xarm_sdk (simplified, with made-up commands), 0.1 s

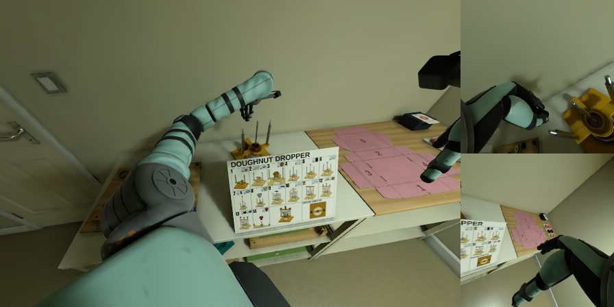R 406 10 482, 0 0 -100, 100 0 0, 81, tips 13 -10 103, 18 89 104, 3 90 105. L 501 518 293, -1 1 -100, -19 -98 0, 8, tips 13 -29 105, 17 -50 105, 3 -49 106. Base. Head 52 41. Camera 73 68 655, 42 59 -69, 79 -61 -4
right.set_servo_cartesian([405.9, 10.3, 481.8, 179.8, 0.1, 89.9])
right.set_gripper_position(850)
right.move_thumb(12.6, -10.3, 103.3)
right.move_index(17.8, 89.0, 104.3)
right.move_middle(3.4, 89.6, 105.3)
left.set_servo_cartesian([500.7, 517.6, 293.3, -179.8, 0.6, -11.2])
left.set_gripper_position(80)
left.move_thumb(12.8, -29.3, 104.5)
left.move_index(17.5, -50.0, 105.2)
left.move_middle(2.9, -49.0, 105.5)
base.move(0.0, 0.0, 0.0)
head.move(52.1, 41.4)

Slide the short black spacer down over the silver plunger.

right.set_servo_cartesian([405.7, 10.5, 481.9, 179.8, 0.0, 89.9])
left.set_servo_cartesian([528.0, 504.1, 293.0, -179.8, 0.2, -11.6])
left.set_gripper_position(0)
left.move_thumb(13.1, -36.1, 102.5)
left.move_index(17.8, -46.5, 103.9)
left.move_middle(3.3, -45.4, 104.1)
base.move(0.2, -0.2, 0.0)
